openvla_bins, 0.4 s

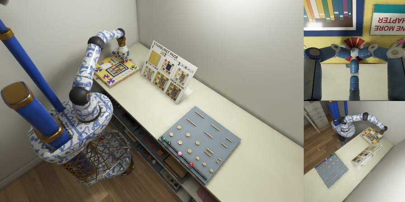R -245 -369 1496, 0 62 79, -23 -77 60, 17, tips 0 -16 133, 14 8 133, -14 8 133. Base. Camera 983, 0 -62 -79

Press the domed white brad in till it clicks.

128 132 133 128 128 128 1 128 133 127 123 125 127 133 125 127 128 128 128
